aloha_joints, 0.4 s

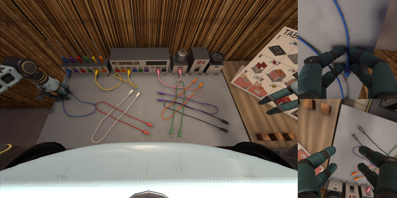R joints 66 122 -55 135 109 -91 -90, 261 -416 213, 0 0 -100, -30 95 0, 40, tips 18 -28 131, 19 28 131, -19 28 131, -19 -28 131. L joints 29 83 -44 96 82 -76 -71, 408 475 15, 0 0 -100, -13 99 0, 7, tips 19 11 131, 19 -13 131, -19 -13 131, -19 13 131. Torso joints 712. Base. Head 0 63. Camera 114 0 542, 45 0 -89, 0 -100 0
[0.501, 1.447, -0.765, 1.680, 1.430, -1.324, -1.237, 0.06, 0.019, 0.011, 0.131, 0.019, -0.013, 0.131, -0.019, -0.013, 0.131, -0.019, 0.013, 0.131, 1.160, 2.132, -0.956, 2.358, 1.910, -1.595, -1.576, 0.36, 0.018, -0.028, 0.131, 0.019, 0.028, 0.131, -0.019, 0.028, 0.131, -0.019, -0.028, 0.131, 0.712, 0.000, 0.000, 0.000, -0.001, 1.101]

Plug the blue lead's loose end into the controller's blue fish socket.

[0.502, 1.444, -0.765, 1.685, 1.426, -1.328, -1.229, 0.00, 0.019, 0.003, 0.131, 0.019, -0.005, 0.131, -0.019, -0.012, 0.131, -0.019, 0.013, 0.131, 1.160, 2.132, -0.956, 2.358, 1.910, -1.595, -1.576, 0.35, 0.018, -0.029, 0.131, 0.019, 0.028, 0.131, -0.019, 0.028, 0.131, -0.019, -0.029, 0.131, 0.712, 0.000, 0.000, 0.000, -0.001, 1.100]
